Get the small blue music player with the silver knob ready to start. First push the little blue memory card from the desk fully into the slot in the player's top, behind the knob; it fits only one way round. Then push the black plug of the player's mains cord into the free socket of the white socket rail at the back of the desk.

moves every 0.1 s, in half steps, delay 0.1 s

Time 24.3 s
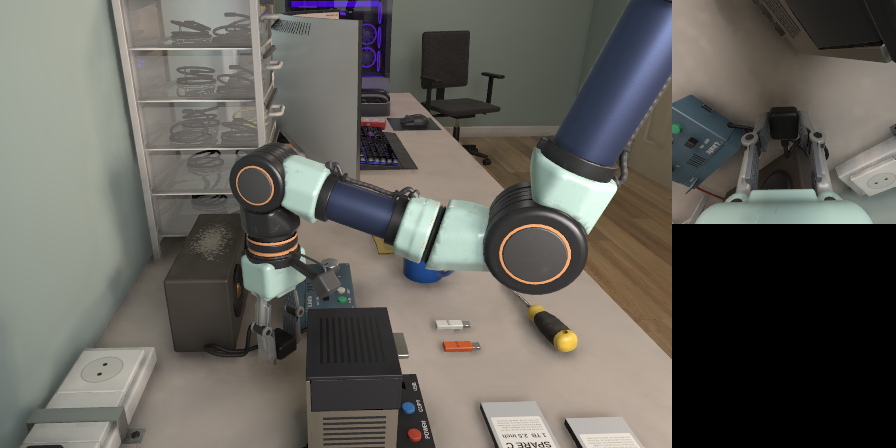C524 R479606395499600497433497426035e552559373

R440476479491580541500
R432478479489590543500
R426478482485600537500
R422480482480602528500
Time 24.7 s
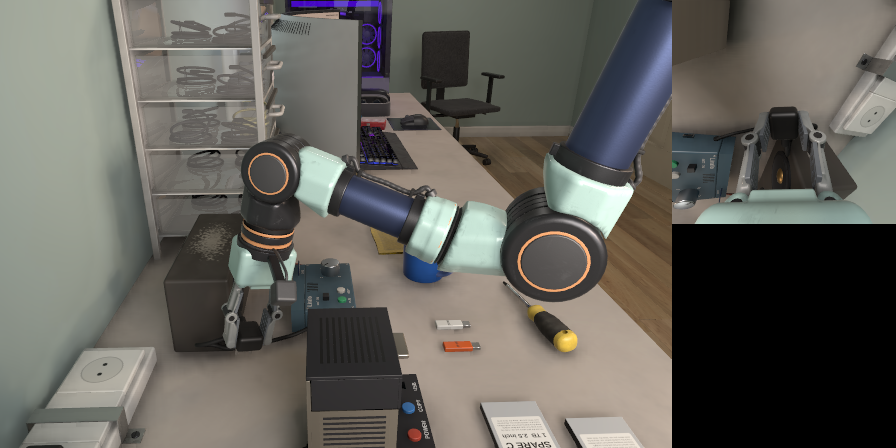C524 R467602390471596500407472478035e555560370

R419480486475602516500
R419480488470600506500
R421484490464602501500
R427486488462598497500
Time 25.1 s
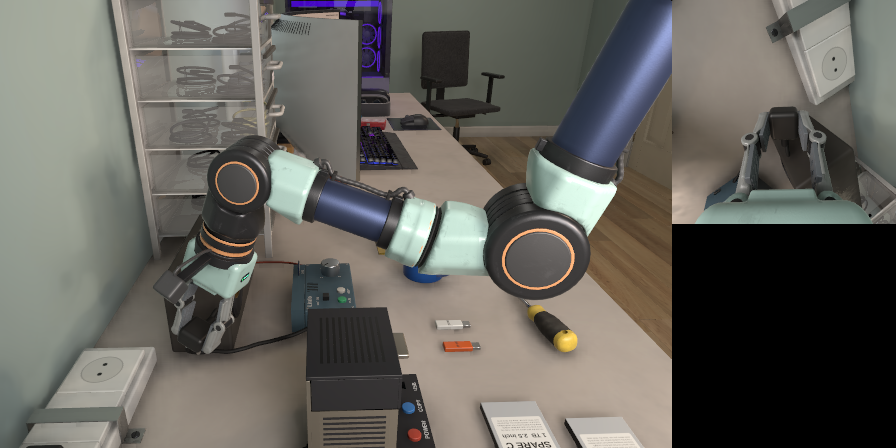C524 R452599388465593507417466544035e547558370

R425488490465594493500
R421488492471586486500
R423490492478572478500
R431492493484556471500
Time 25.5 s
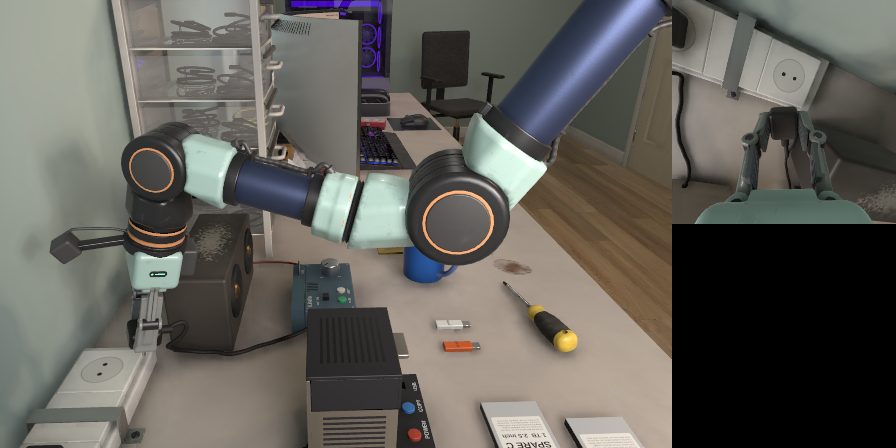C524 R434596385477597504471489595035e519543373

R444494496488538475500
R460496497492524479500
R480498498497514486500
hold
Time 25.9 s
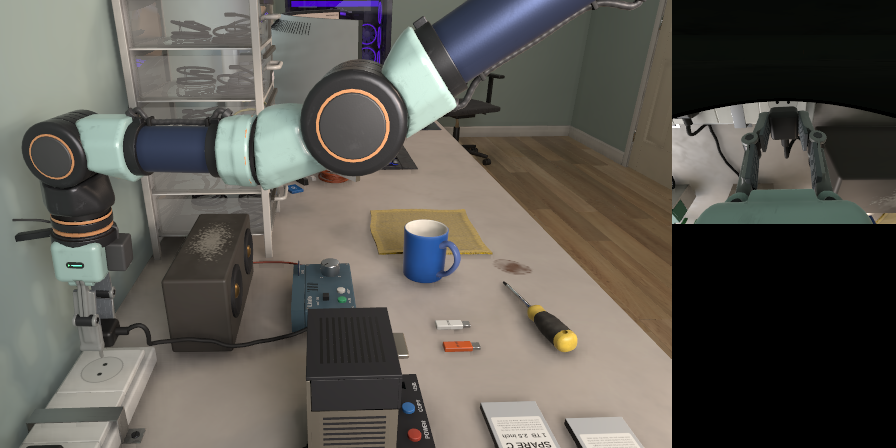C524 R423596384496600500496500600035e499519375

hold
hold
hold
hold
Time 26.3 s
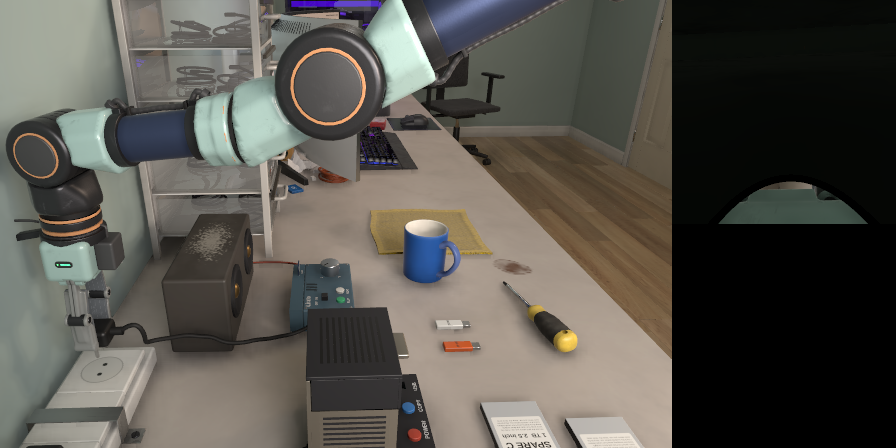C524 R423595384497600500497499600035e499519375

R498506500498500502500
R498514498
R498516498
R496514498500500502500
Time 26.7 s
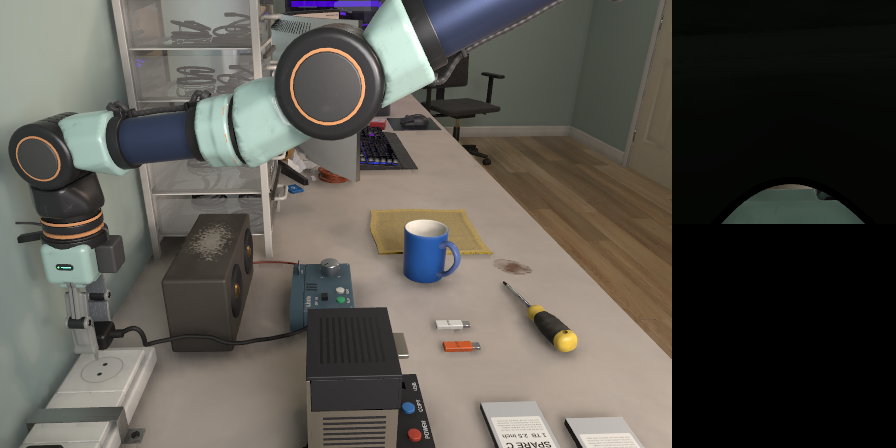C524 R423597384496600500497500600035e498519375

R496508500
hold
hold
hold
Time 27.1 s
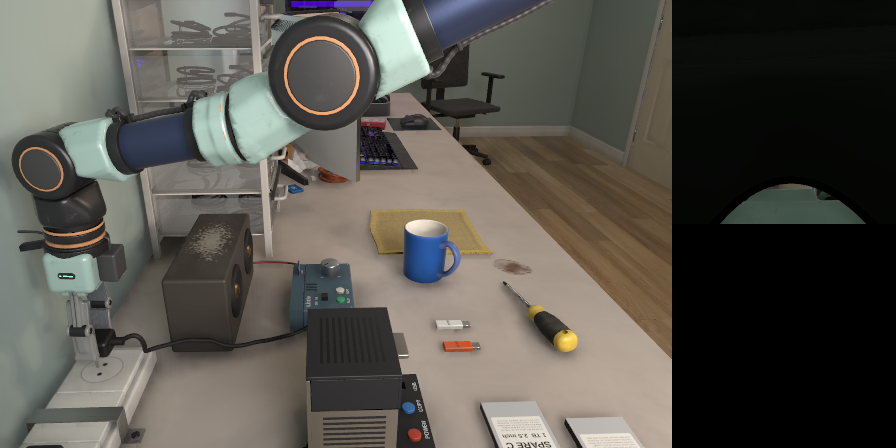C524 R423599384495600500497500600035e497517375

R500500500
R500508500e506518500
R498520500e504530500
R498528500e502532500
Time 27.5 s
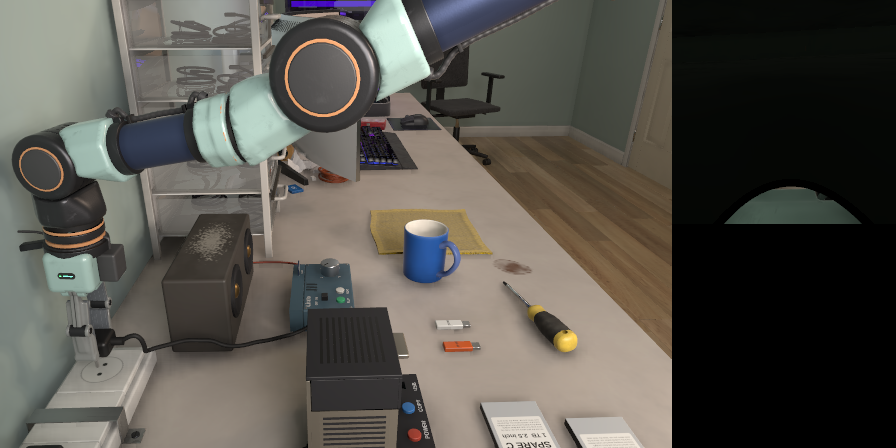C524 R423600384495600500497500600035e498518375

R498520500e502520500
Re502506500
hold
R500502500500500502500
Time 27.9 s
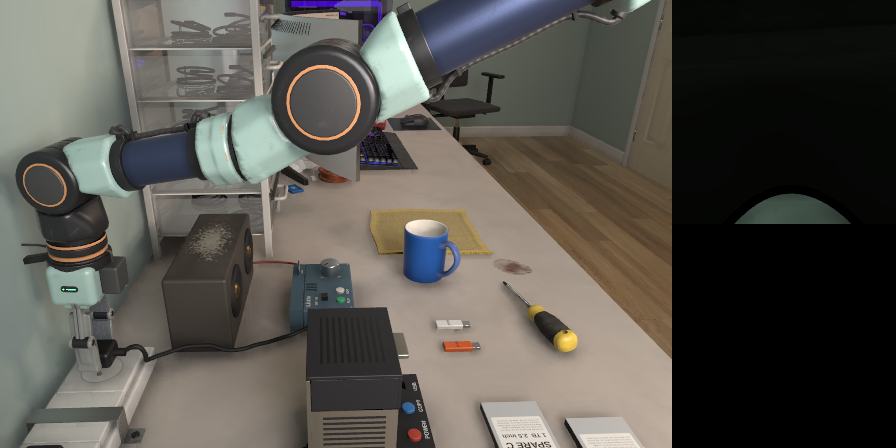C524 R423603384495600500498500600035e498522375

hold
hold
R498506500
R498518500e496506500
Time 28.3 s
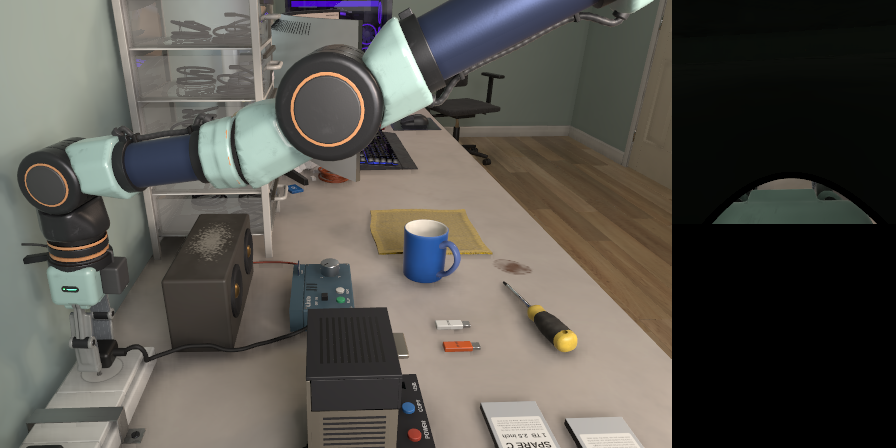C524 R423603384495600500498500600035e498523375

R498532500e500530500
R500542500e502542500
R500538500e502536500
Re504524500
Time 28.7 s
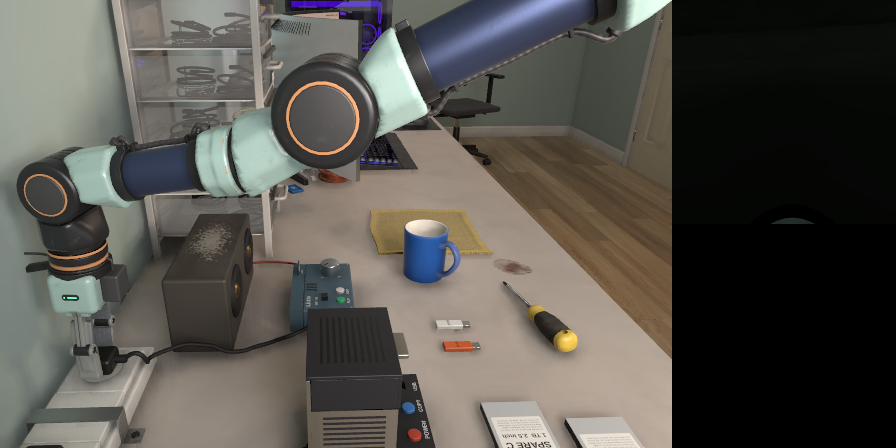C524 R422607384496600500498500600035e498528375

hold
hold
R502518500
R502506500
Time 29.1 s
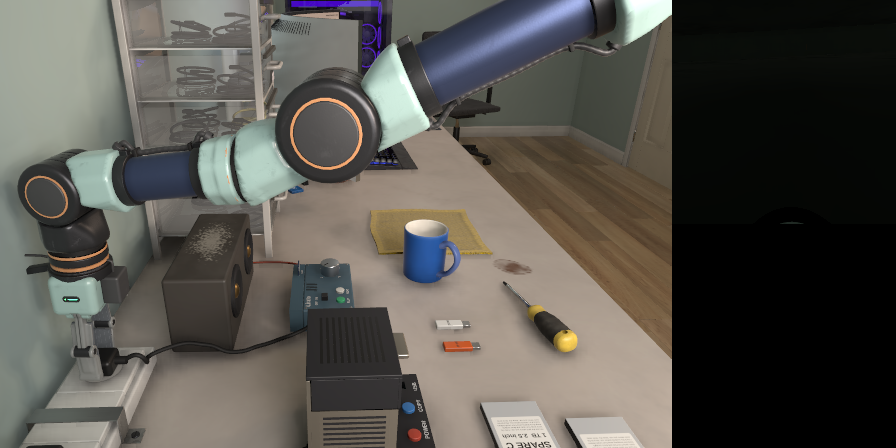C524 R422607384496600499498500600035e499530375

R500500500
R500496500
hold
hold
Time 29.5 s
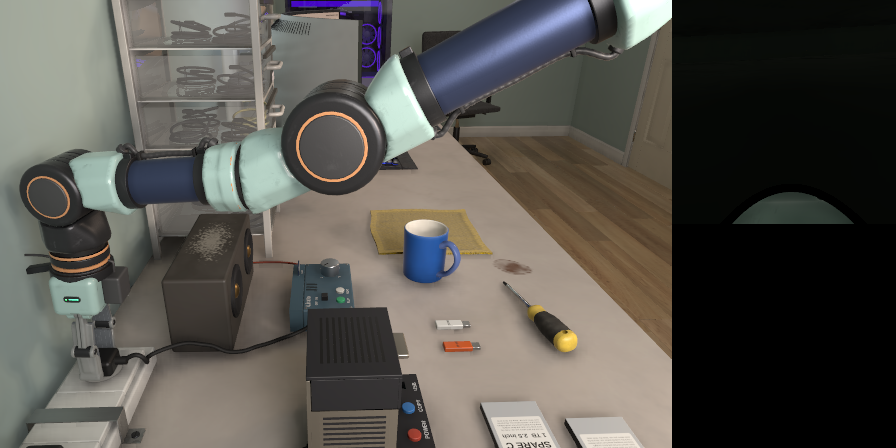C524 R423607384495600500498500600035e500532375

R500496500500500500515
hold
hold
R500500500
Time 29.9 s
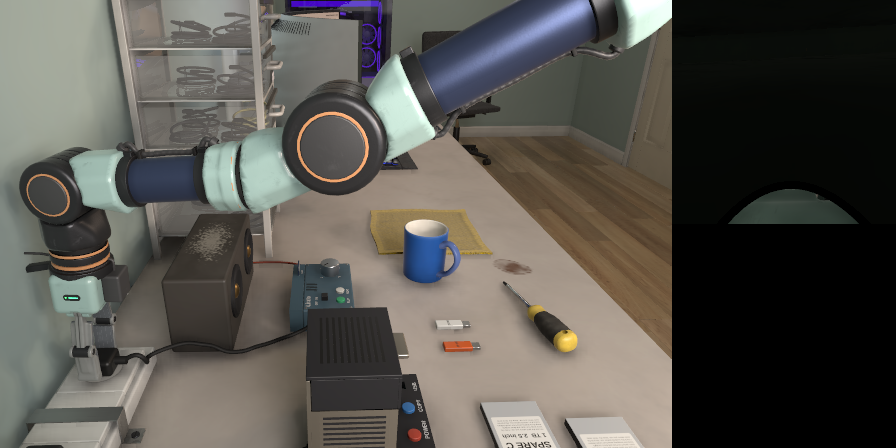C524 R423606384495600499498500600050e500532375

R500498500500500500504
R500482500
R502464500500500504505
R510452499501504512500
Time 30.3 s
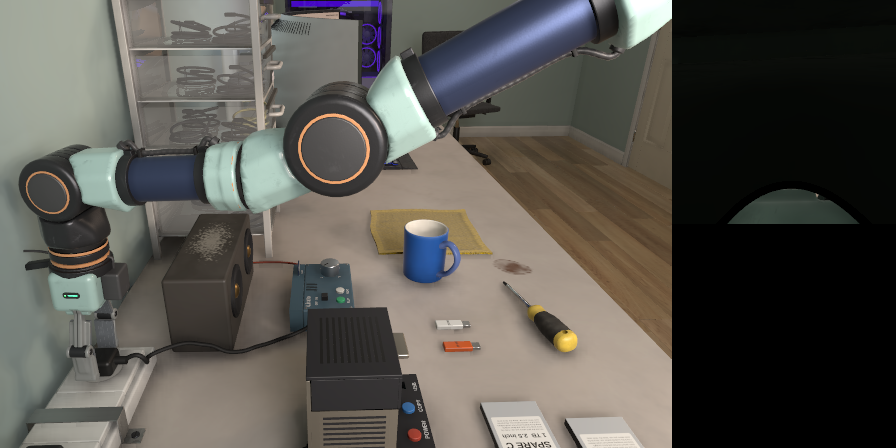C524 R423605384495600500498500600054e500533375

R522452498502506522500
R532452497503508532505
R542450495503510542500
R548448494504512550505
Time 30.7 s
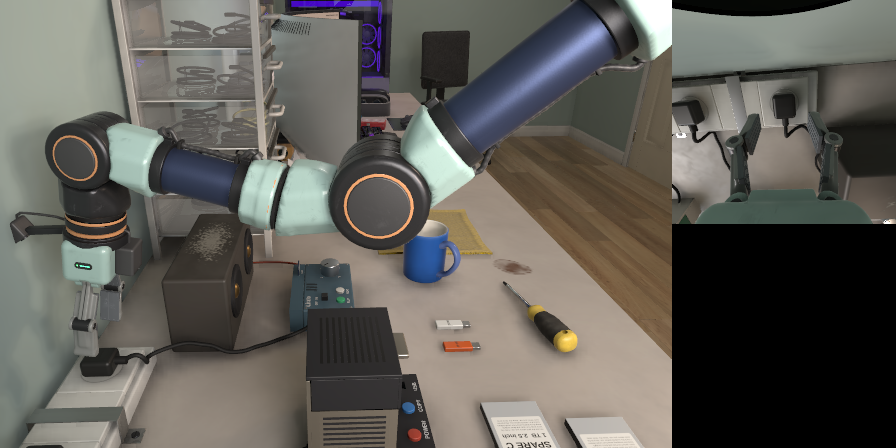C524 R427592384476597502502499600064e519554372

R552448496504514554500
R548448496502514550503
R538458497501510540500
R526470496502506528500
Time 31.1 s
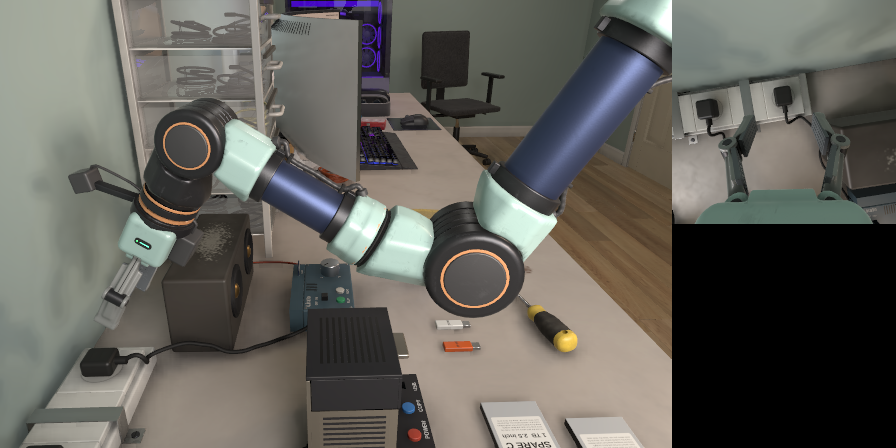C524 R438581383443582507512499599072e541567369

R510486499501504514500
hold
hold
hold
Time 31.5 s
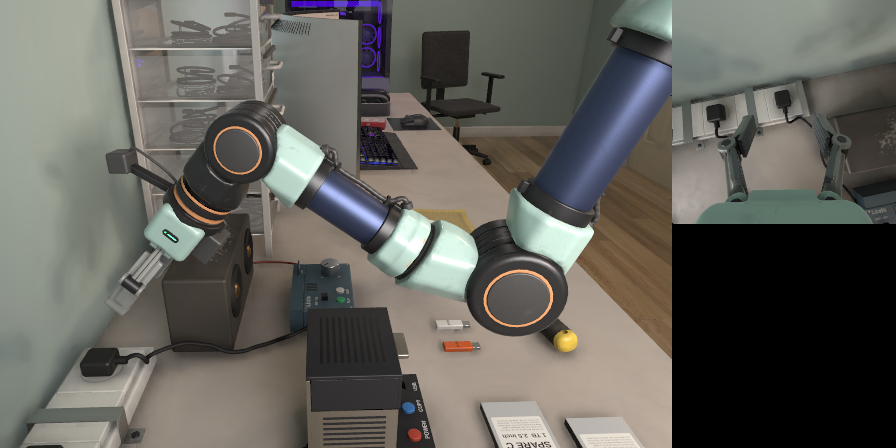C524 R440579382436577509515500599072e545569369

hold
hold
hold
hold
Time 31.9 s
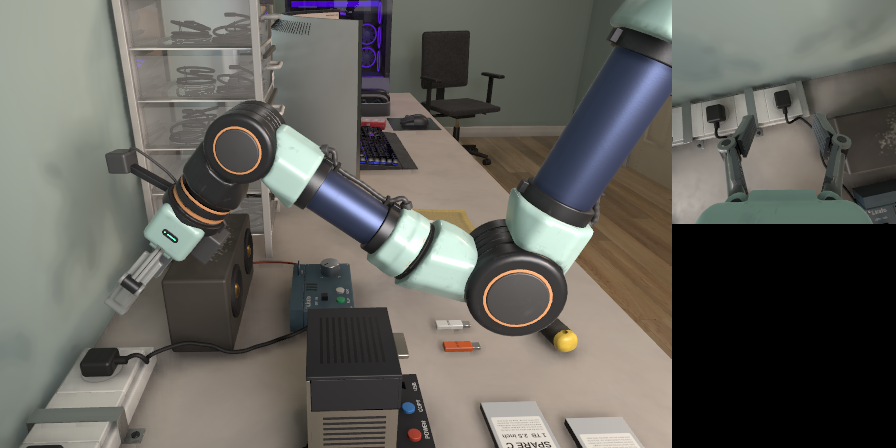C524 R440579382436577509515500599072e545569369

hold
hold
hold
hold
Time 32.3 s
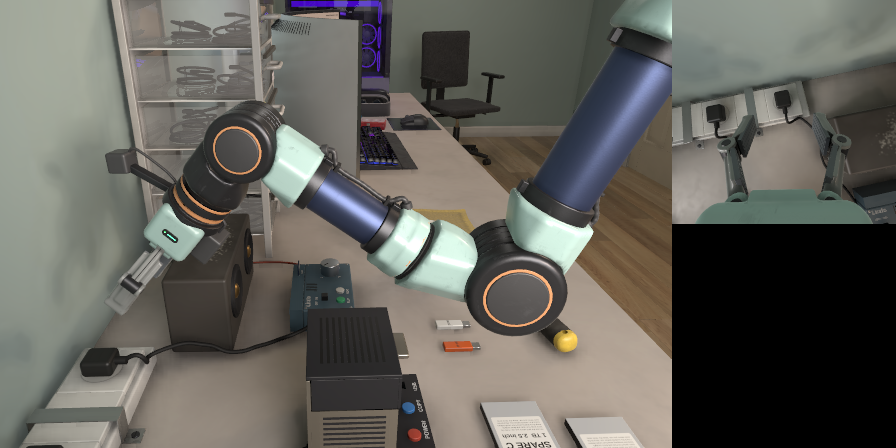C524 R440579382436577509515500599072e545569369

done
